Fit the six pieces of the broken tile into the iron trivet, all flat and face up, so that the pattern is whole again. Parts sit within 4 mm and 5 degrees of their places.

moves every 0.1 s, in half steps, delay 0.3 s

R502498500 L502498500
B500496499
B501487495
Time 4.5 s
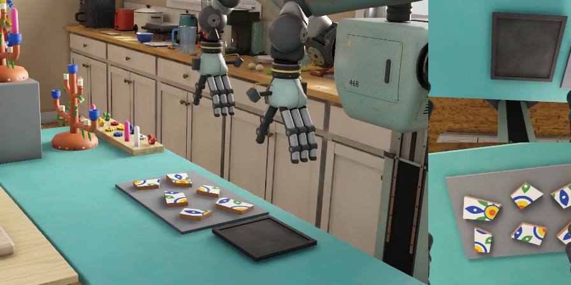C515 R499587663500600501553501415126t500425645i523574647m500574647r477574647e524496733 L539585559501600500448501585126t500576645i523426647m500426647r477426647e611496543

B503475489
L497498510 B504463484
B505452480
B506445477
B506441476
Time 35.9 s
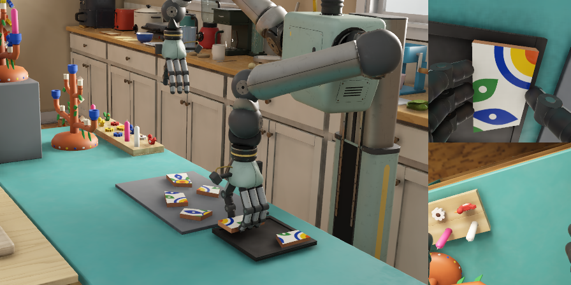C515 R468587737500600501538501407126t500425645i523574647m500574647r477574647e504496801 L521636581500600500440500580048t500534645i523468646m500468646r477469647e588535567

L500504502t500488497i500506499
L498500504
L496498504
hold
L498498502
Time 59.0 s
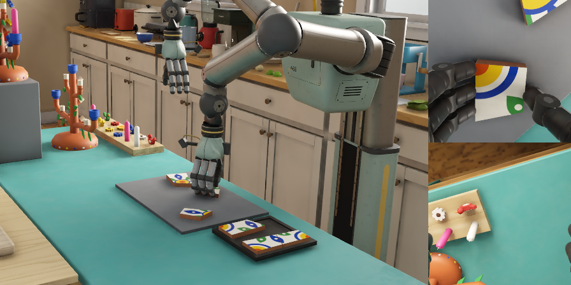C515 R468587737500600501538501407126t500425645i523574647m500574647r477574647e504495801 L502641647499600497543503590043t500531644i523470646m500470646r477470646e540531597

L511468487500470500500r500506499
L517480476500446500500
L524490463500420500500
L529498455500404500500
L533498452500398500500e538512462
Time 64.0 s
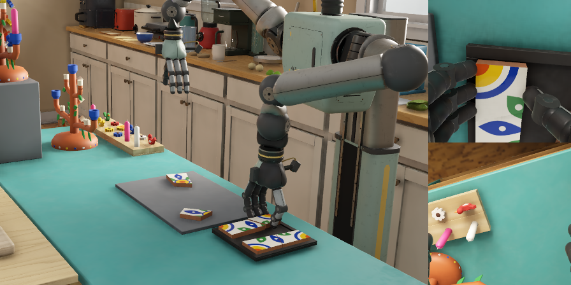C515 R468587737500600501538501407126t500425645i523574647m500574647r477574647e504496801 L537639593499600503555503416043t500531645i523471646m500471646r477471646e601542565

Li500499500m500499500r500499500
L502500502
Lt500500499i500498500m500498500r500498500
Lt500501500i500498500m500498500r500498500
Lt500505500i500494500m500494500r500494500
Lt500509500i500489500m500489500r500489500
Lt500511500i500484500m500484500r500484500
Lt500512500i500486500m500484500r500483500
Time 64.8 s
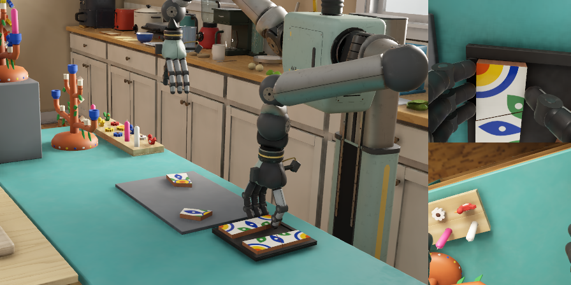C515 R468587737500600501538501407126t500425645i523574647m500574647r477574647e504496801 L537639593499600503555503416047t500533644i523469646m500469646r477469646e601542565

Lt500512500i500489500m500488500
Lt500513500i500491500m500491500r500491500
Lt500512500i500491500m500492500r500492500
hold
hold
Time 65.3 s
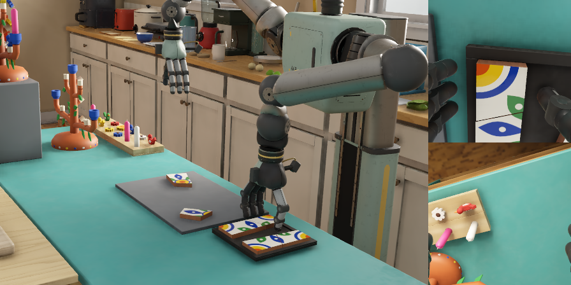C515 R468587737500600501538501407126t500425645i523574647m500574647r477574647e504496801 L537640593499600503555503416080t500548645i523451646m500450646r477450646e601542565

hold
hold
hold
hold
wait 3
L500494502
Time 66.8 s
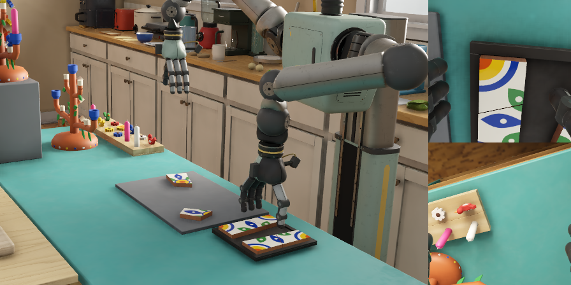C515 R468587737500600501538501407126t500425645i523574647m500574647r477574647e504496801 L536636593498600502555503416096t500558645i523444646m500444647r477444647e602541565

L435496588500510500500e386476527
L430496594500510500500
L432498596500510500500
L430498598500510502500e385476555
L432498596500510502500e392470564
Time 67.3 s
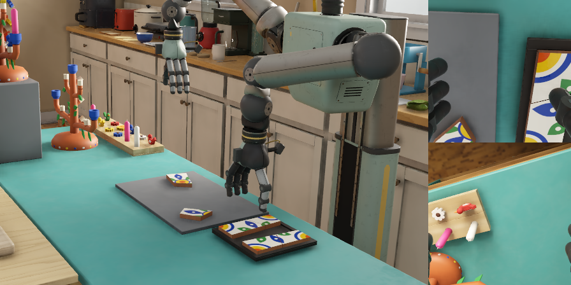C515 R468587736500600501538501407126t500425645i523574647m500574647r477574647e504496801 L525632608499600503550503413096t500558645i523444646m500444647r477444647e584536568

L432496594500510500500e399482570
L432498594502510500500e406498575
L432498594500510502500e414500578
L432500594500510502500
L432500594500510500500
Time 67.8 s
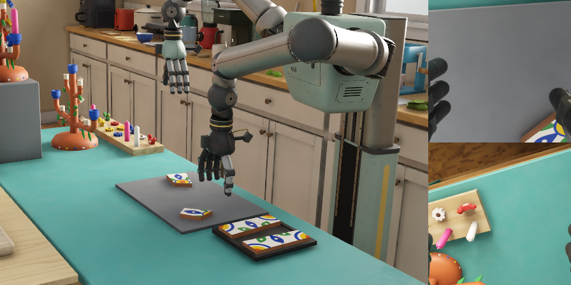C515 R468587737500600501538501407126t500425645i523574647m500574647r477574647e504496801 L506632634500600502541502409096t500558645i523444646m500444647r477444647e553531583

L437504589500510500500
L444506577500508502500
L458506557500506502500
L479504532500504502500
L493502513
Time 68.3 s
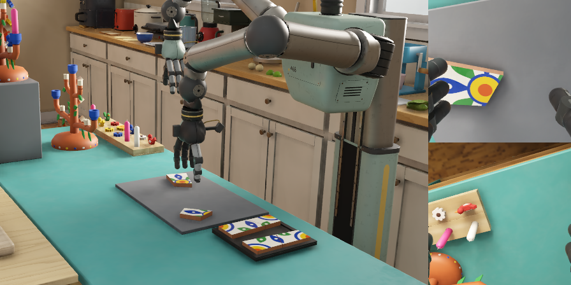C515 R468587737500600501538501407126t500425645i523574647m500574647r477574647e504496801 L487632660500600502533502405096t500558645i523444646m500444647r477444647e532533606

hold
hold
hold
hold
hold
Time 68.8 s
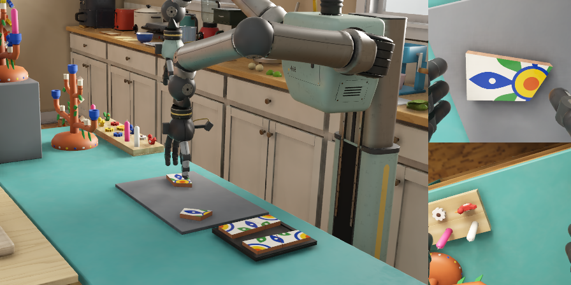C515 R468587737500600501538501407126t500425645i523574647m500574647r477574647e504495801 L481634669500600502530502405096t500558645i523444646m500444647r477444647e527534616

hold
L504498496
hold
hold
hold
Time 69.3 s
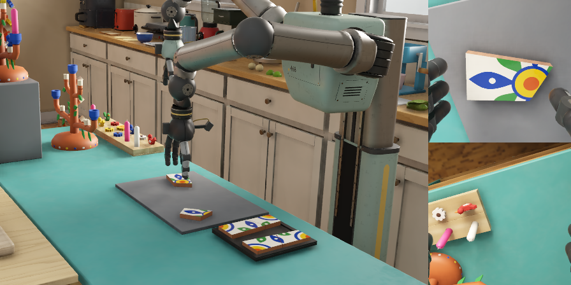C515 R468587737500600501537501407126t500425645i523574647m500574647r477574647e504496801 L481634669500600502530502405096t500558645i523444646m500444647r477444647e527534615

L502500498e498496504
L502504496
L502514496
L502522496
L502524496
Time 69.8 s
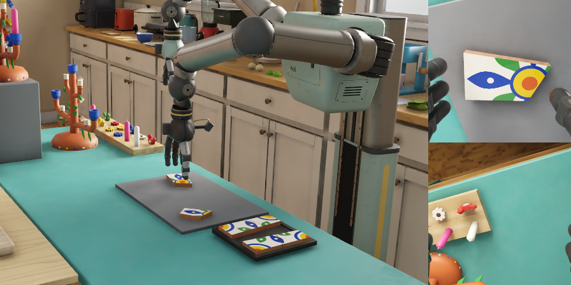C515 R468587737500600501538501407126t500425645i523574647m500574647r477574647e504495801 L481634668499600502530502405096t500558645i523444646m500444647r477444647e527534615

L504524498
L504518500
L502508500
hold
hold
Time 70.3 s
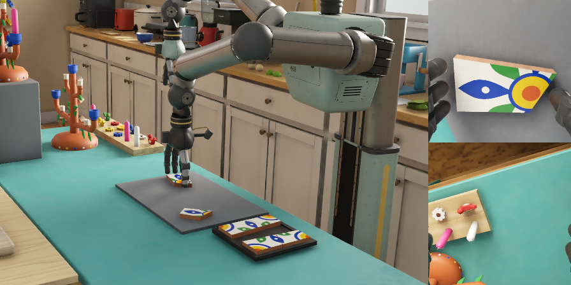C515 R468587737500600501538501407126t500425645i523574647m500574647r477574647e504495801 L481640667500600502530502405096t500558645i523444646m500444647r477444647e526537615

hold
Lt500494500i500504500m500504500r500504500
Lt500492500i500505500m500507500r500507500
Lt500493500i500506500m500505500r500505500
Lt500497500i500506500m500505500r500505500
Lt500504500i500506500m500505500r500505500
Lt500502500i500501500m500502500r500501500
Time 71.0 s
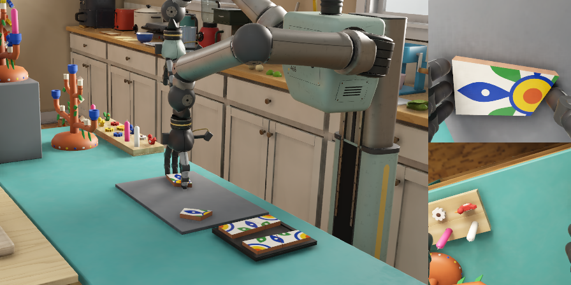C515 R468587737500600501538501407126t500425645i523574647m500574647r477574647e504495801 L480641667500600502530502405087t500553645i523447646m500448646r477448646e526538616

Lt500496500i500501500m500502500r500502500
Lt500490501i500504501m500504501r500504501
L504496500t500489500r500504500
L504490500t500488500i500508500m500508500r500508500
L502480498i500508500
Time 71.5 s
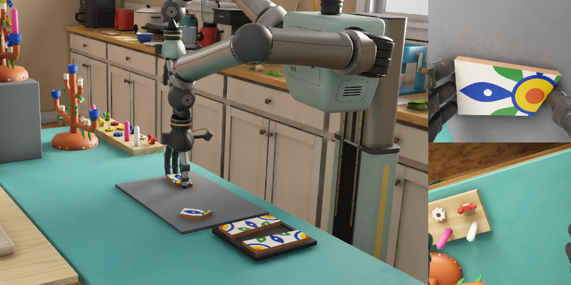C515 R468587737500600501538501407126t500425645i523574647m500574647r477574647e504495801 L480641667500600502530502405084t500553645i523451646m500452646r477451646e526538616

L504466498m500508500
L511462487502506500500m500507500
L525468469502514500500r500506500
L542478443500524500500e533472450
L559488417500536500500
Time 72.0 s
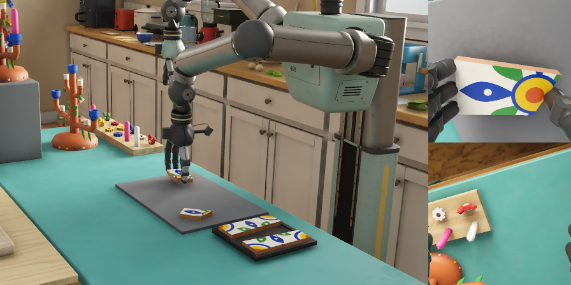C515 R468587737500600501538501407126t500425645i523574647m500574647r477574647e504495801 L481636667499600502529502404081t500552645i523453647m500453647r477453647e527536615

L571496400500542500500
L578498391500546500500
L578498389500546500500e584482418
L576498391498546500500
L578498391498548500500
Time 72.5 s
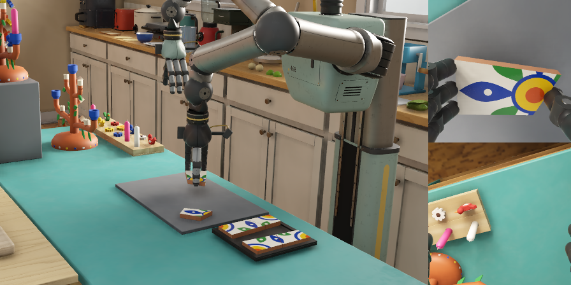C515 R468587737500600501538500407126t500425645i523574647m500574647r477574647e504495801 L495632647500600503499503400081t500552645i523453647m500453647r477453647e539530598

L580500390498548498500
L578500391498548498500e601498447
L578498391500548498500e609512450
L578500391500548500500e620530453
L578504391498548500500e615528465
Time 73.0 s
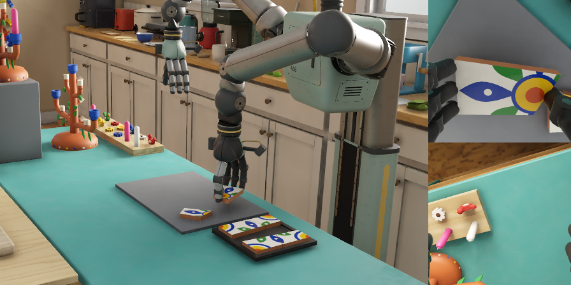C515 R468587737500600501537500407126t500425645i523574647m500574647r477574647e504496801 L516632617501600502456502410081t500552645i523453647m500453647r477453647e565527577

L573506399498544500500
L565508412498538500500
L549510434498530498500
L528506461498518498500
L510500485498508500500
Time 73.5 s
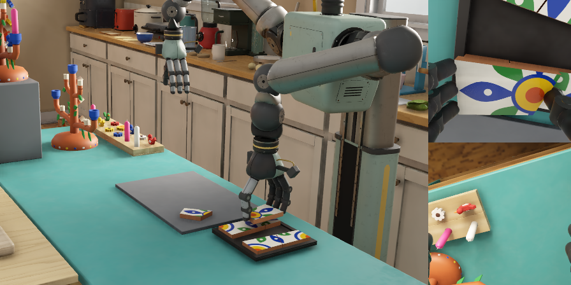C515 R468587736500600501538501407126t500425645i523574647m500574647r477574647e504496801 L536634588501600502423502437081t500552645i523453647m500453647r477453647e597533566

L502498498
hold
hold
hold
hold
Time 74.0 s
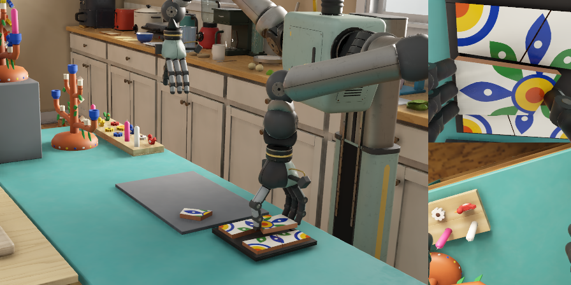C515 R468587736500600501538501407126t500425645i523574647m500574647r477574647e504496801 L541635580501600501416502446081t500552645i523453647m500453647r477453647e607537565

hold
L500496504
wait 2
L500498502
hold
L502500502
L504504504500502498500
L506508503
L504508504
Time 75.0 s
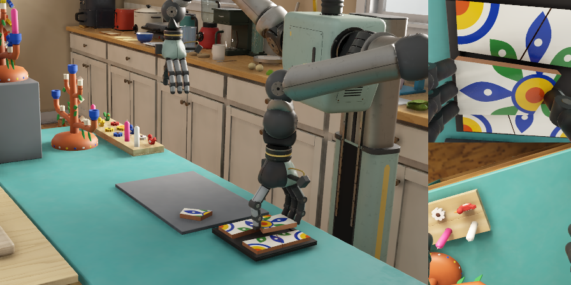C515 R468587736500600501538501407126t500425645i523574647m500574647r477574647e504496801 L541635580501600501416502446081t500552645i523453647m500453647r477453647e607536565

L502508502
L498508498
L498506498
L498506500e494510499
L500504502
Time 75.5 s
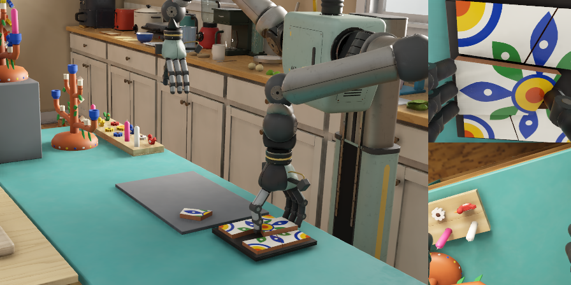C515 R468587736500600501538501407126t500425645i523574647m500574647r477574647e504496801 L541637581502600501415503447081t500552645i523453647m500453647r477453647e606537565

hold
L504498504
hold
L504498504
hold
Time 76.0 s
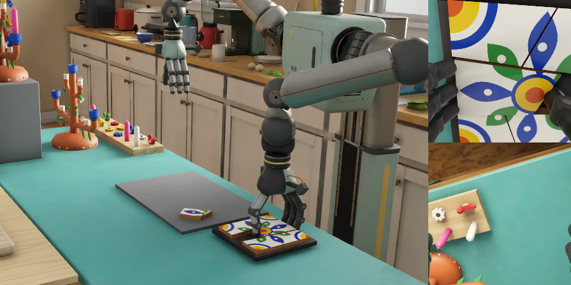C515 R468587736500600501538501407126t500425645i523574647m500574647r477574647e504495801 L541639580502600501415503447081t500552645i523453647m500453647r477453647e605538565

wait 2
Lt500494500i500503500m500503500r500503500
Lt500499500i500500501m500500501r500500501
Lt500501500i500499500m500499500r500499500
Li500499500m500499500r500499500
Lt500501500i500499500m500499500r500499500
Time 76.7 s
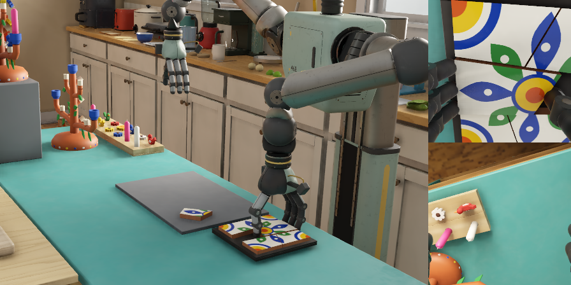C515 R468587737500600501538501407126t500425645i523574647m500574647r477574647e504495801 L541639581502600501415503447082t500552645i523453647m500453647r477453647e605539565

Lt500501500i500499500m500498500r500498500
Lt500505500i500495500m500495500r500495500
Lt500505500i500494500m500493500r500493500
Lt500503500
hold
hold
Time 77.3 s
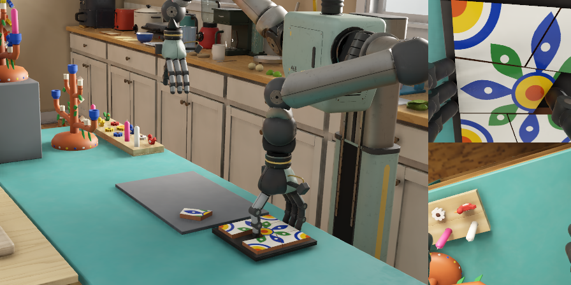C515 R468587737500600501538501407126t500425645i523574647m500574647r477574647e504495801 L541639581502600501415503447087t500554645i523450647m500450647r477450647e605539565

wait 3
L500494500
L502488500
L502478502
L502468504
L500464502
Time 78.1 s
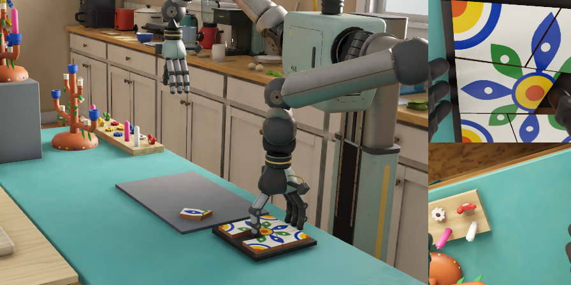C515 R468587736500600501538501407126t500425645i523574647m500574647r477574647e504495801 L541639581502600501415502447095t500557645i523445647m500445647r477445647e606539565

L500466500
L502476502
hold
L502496502
hold
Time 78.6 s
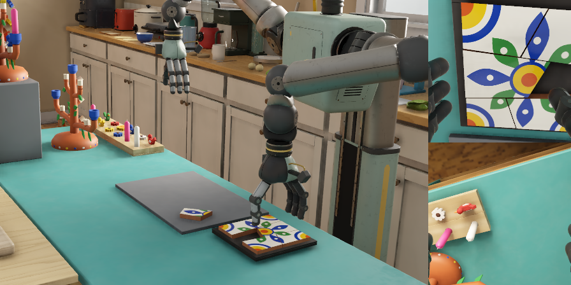C515 R468587737500600501538501407126t500425645i523574647m500574647r477574647e504495801 L541632581502600501415502447095t500557645i523445647m500445647r477445647e608537565

hold
Lt500501500i500497499r500497500
Lt500506501i500485498m500495500r500486498
Lt500512501i500473495m500488500r500473495
Lt500515501i500461486m500484500r500461486
Lt500513499i500468485m500486499r500467485
Li500478487r500478487
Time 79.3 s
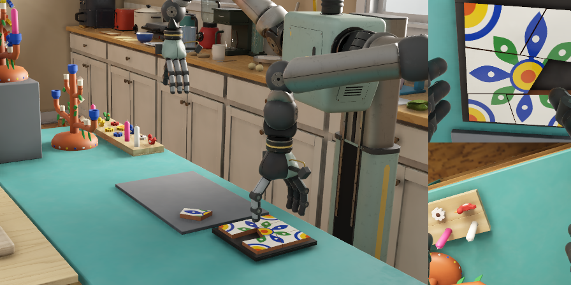C515 R468587737500600501538501407126t500425645i523574647m500574647r477574647e504495801 L541630581502600501415502447097t500558645i523441647m500444647r477441647e608537565

hold
Lt500503499
Li500499499r500498498
L496498502t500496500m500504500r500498498
L491498507500496500500t500492500m500508500
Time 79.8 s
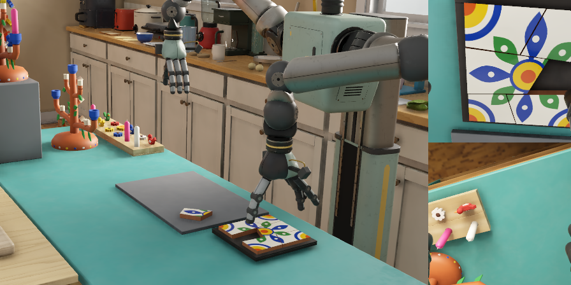C515 R468587737500600501538501407126t500425645i523574647m500574647r477574647e504495801 L541630581502600501415502447126t500574645i523398630m500426646r477399630e608537565

L470498517500486500500t500489500m500510500
L441498531500474500500t500489500m500510500r500498498
L414498544500464502500t500491500m500510500
L395498554498458502500t500493500m500511500e384476523
L386502559498454502500t500494500m500512500e373478534
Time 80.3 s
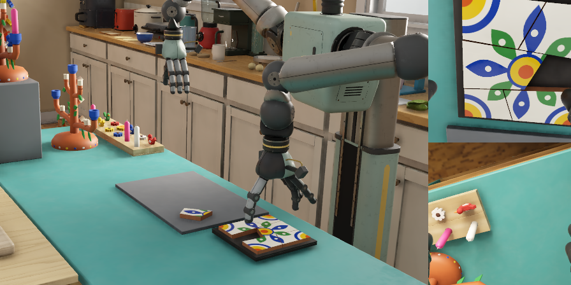C515 R468587736500600501538501407126t500425645i523574647m500574647r477574647e504495801 L538630582502600501418503443117t500568645i523398629m500434647r477399631e604536565

L386508559498452502500t500494500m500512500
L394516556500454502500t500493499m500511497
L407522549500460502500t500493500m500511493
L430520536498470504500t500492499m500511488
L462512520498484504500t500492499m500510487
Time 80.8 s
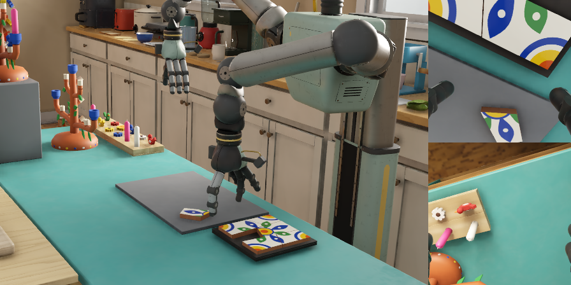C515 R468587737500600501538501407126t500425645i523574647m500574647r477574647e504496801 L510631596501600500447501415090t500557645i523397629m500450647r477400631e573531572

L485504508500492502500t500491496m500504493
Lt500490493m500503495
Lt500490490
Lt500493491
hold
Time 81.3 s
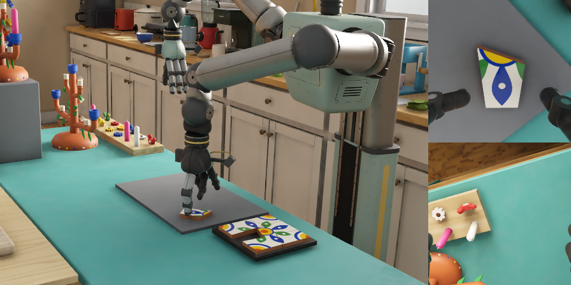C515 R468587737500600501538501407126t500425645i523574647m500574647r477574647e504496801 L493636604500600500468500405063t500547644i523397629m500467633r477400631e557535580

Lt500498495
Lt500498496
L504500500t500499500m500502499r500498498
Lt500498502i500503503m500506498r500500499
Lt500499499i500500499m500499500r500498498
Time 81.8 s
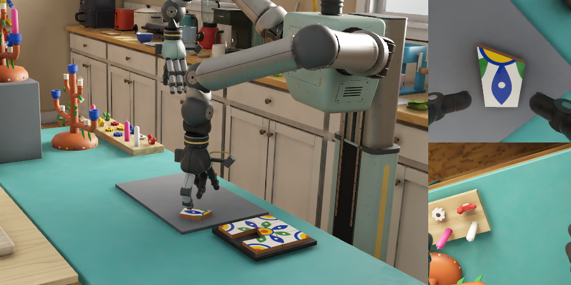C515 R468587737500600501538501407126t500425645i523574647m500574647r477574647e504496801 L493636604500600500468500405050t500536632i523397629m500468631r477400631e557535580

L502498500m500498501r500496496
Li500499499r500496496
Li500496497
L502500500i500496496r500496496
L502504500i500498498r500496496
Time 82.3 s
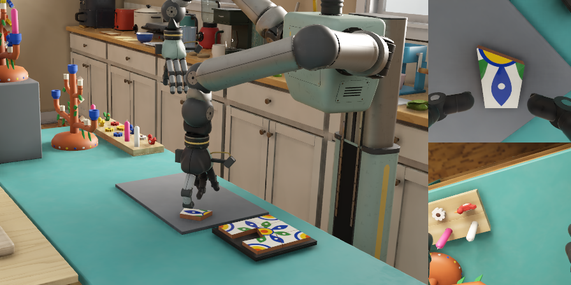C515 R468587737500600501538501407126t500425645i523574647m500574647r477574647e504496801 L493636604500600500468500405046t500533630i523400631m500470630r477402633e557535580

L502512500498502500500r500496496
L500520498
L500524500
L502522502
L502514500r500496496
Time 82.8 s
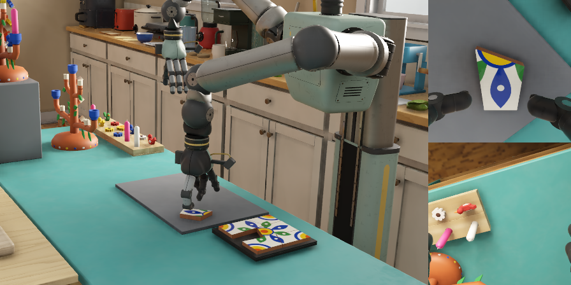C515 R468587737500600501538501407126t500425645i523574647m500574647r477574647e504496801 L493638604500600500468500405047t500533629i523397629m500468631r477402633e557535580

L502506500
hold
hold
Lr500496496
hold
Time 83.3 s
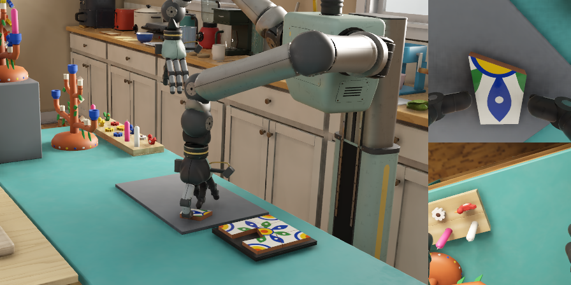C515 R468587737500600501538501407126t500425645i523574647m500574647r477574647e504496801 L493643604500600500467500405047t500533629i523397629m500468631r477402634e556538580

Lt500499500m500502500r500495495
L502500500t500496500m500505500
Lm500505500
Lm500505500
Lt500495500m500504500
Lt500498499m500502499
Lt500496499i500503503m500505498r500497497
L502496500i500505505m500505498r500498498
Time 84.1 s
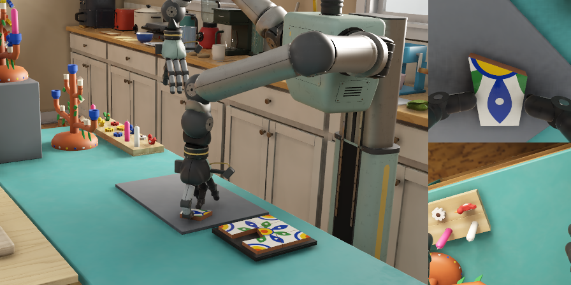C515 R468587737500600501538501407126t500425645i523574647m500574647r477574647e504496801 L493643604500600499467499405039t500530629i523397629m500473631r477402633e556538580

Lt500496498r500499499
L502494502t500495498m500507498r500499499
L502494502i500503502r500499500
L500490500t500494498i500503502m500509497r500500499
L502486500i500504503m500510496r500501500
L502474500t500493497i500506504m500511495r500503502
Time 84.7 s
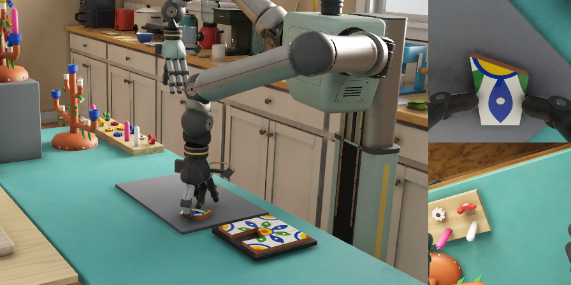C515 R468587737500600501538501407126t500425645i523574647m500574647r477574647e504496801 L493642604500600499467499405036t500528629i523402633m500474631r477404635e556538580

L506464497500498500500t500492497i500506504m500512495r500507504
L520468484502488500500i500506504m500513495r500507504
L536476466502474500500t500491496i500506504m500514494r500507504e538490478
L558486439500458500500e559496467
L578496419500444500500t500490496i500505503m500515494r500504503e582504459
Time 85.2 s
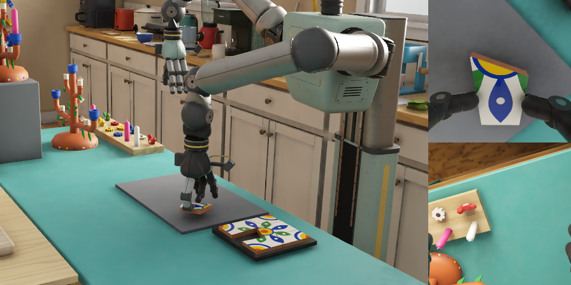C515 R468587737500600501538501407126t500425645i523574647m500574647r477574647e504496801 L493637603500600499468499405036t500528629i523409638m500475631r477408637e557536580

L589500410500438500500m500515493r500505503
L589502410500438500500i500503502r500506503
L582506419500442498500i500503501m500515494r500506503
L569508432500450498500m500514494
L543506455500468500500
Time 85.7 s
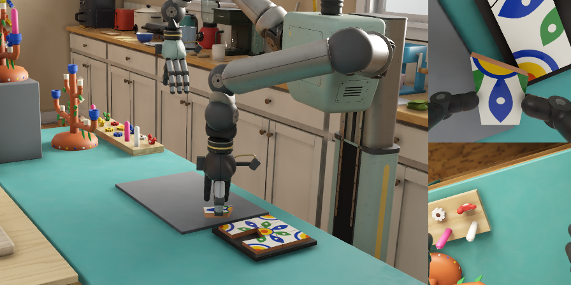C515 R468587737500600501538501407126t500425645i523574647m500574647r477574647e504496801 L510634586500600500510500400036t500528630i523416642m500475631r477416642e577536570

L522502477500484500500t500491496i500503501r500502501
L509500493i500504502
L504498502498498498500m500513494
Li500502501
L500498502
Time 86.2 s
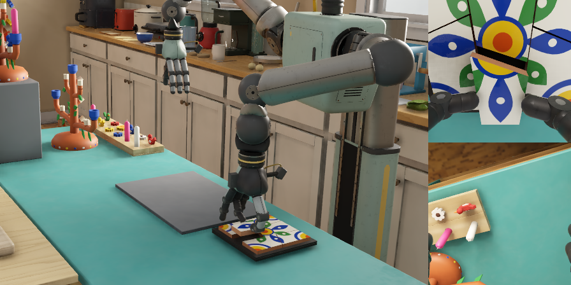C515 R468587736500600501537501407126t500425645i523574647m500574647r477574647e504496801 L525636570500600500546500411036t500528630i523419644m500475631r477422645e594540565

Li500493496r500493497
Li500490495r500490495
hold
Li500491495r500491494
Li500491494r500491494
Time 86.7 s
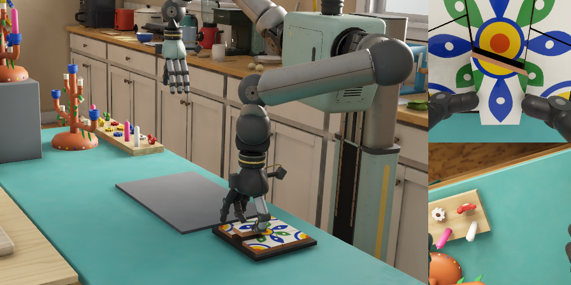C515 R468587737500600501538501407126t500425645i523574647m500574647r477574647e504496801 L525636570501600500547499412036t500528630i523422645m500475631r477421645e594540565

Li500491494r500491494
Li500491494r500491494
Li500491493r500492493
hold
hold
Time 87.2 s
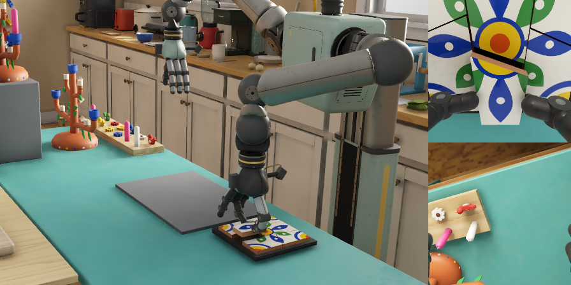C515 R468587736500600501538501407126t500425645i523574647m500574647r477574647e504496801 L525636570501600500547499412036t500528630i523407637m500475631r477407636e593540565

hold
hold
L500496504
hold
hold
hold
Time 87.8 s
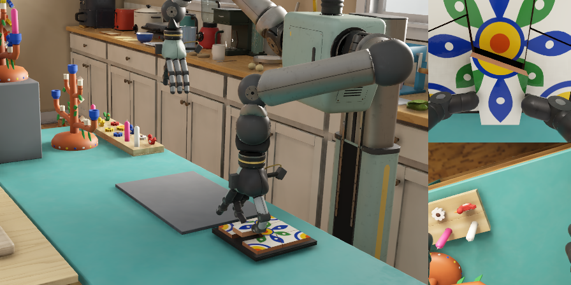C515 R468587736500600501538501407126t500425645i523574647m500574647r477574647e504496801 L525636570501600500547499412036t500528630i523400632m500475631r477403634e593540565

L502506502500498504500
L502512502
L504512500
L502508500498500502500
L502508502
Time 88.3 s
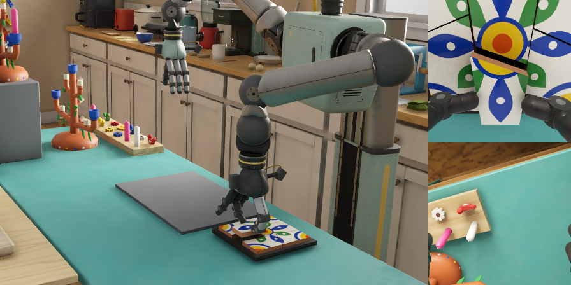C515 R468587737500600501538501407126t500425645i523574647m500574647r477574647e504496801 L525637570499600500548500412036t500528630i523400632m500475631r477403634e594540565

L502508504
L502508504e494494501
L502506502e494496501
hold
hold
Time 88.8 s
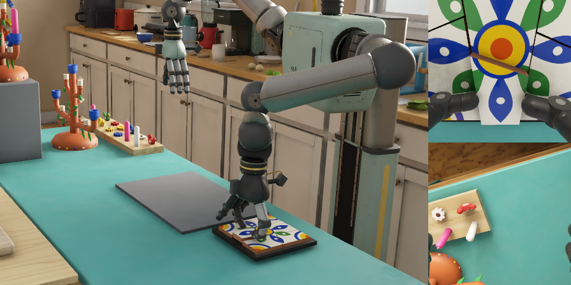C515 R468587737500600501538501407126t500425645i523574647m500574647r477574647e504496801 L525641570498600499548500412036t500528630i523400632m500475631r477403634e595541565

hold
Lt500495498i500498499m500507497r500498499
Lt500500499i500499500m500501500r500499500
Lt500501500m500499500
hold
Lt500502500i500501501m500498500
Lt500504500i500499499m500495500r500497498
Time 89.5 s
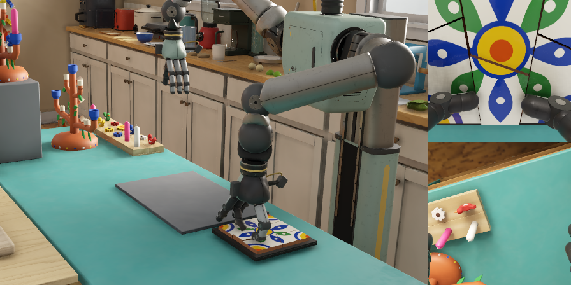C515 R468587737500600501538501407126t500425645i523574647m500574647r477574647e504495801 L525641570498600499548500412036t500528630i523400631m500474631r477402633e594541565

Li500498498r500496496
Lr500495496
Li500497497
Li500496496
Lr500499499
